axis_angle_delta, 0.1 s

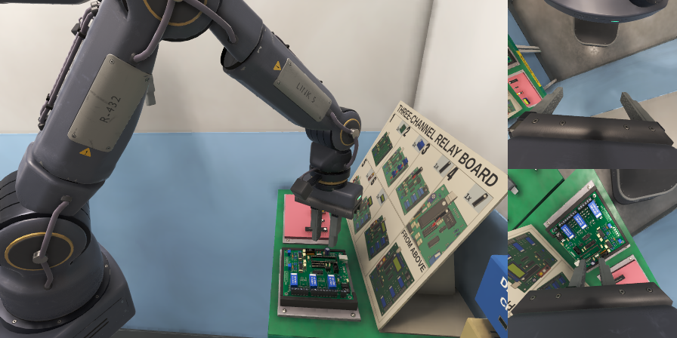R 395 -487 81, 0 0 -100, 10 99 0, 24. L 378 -16 319, 0 0 -100, 0 100 0, 110. Base. Camera -75 -631 460, 76 49 -43, 52 -85 -4

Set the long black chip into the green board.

right position: 3.4 2.0 0.0; rotation: 0.00 0.00 -1.00 22.0
left position: -0.1 0.0 0.0; rotation: -0.62 -0.78 -0.07 0.1
